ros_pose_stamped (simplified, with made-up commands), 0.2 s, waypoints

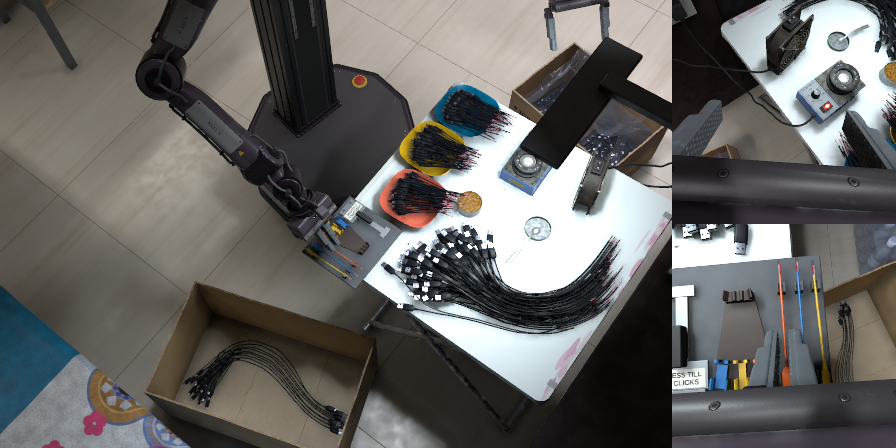R 432 -333 48, 54 10 -84, 19 -98 0, 8. L 522 356 282, 60 -34 -72, -49 -87 0, 110. Base. Camera 1133 -769 1794, -38 24 -89, 65 75 -7
right_pose: {position: {x: 0.4322, y: -0.3331, z: 0.0480}, orientation: {x: -0.954, y: -0.092, z: -0.283, w: 0.025}}
right_gripper: {position: 0.0084}
left_pose: {position: {x: 0.5216, y: 0.3564, z: 0.2819}, orientation: {x: 0.897, y: -0.236, z: 0.361, w: 0.095}}
left_gripper: {position: 0.1100}
base: {forward: 0.0000, left: 0.0000, turn_left: 0.000}

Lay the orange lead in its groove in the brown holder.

right_gripper: {position: 0.0092}
base: {forward: -0.0001, left: -0.0001, turn_left: 0.000}
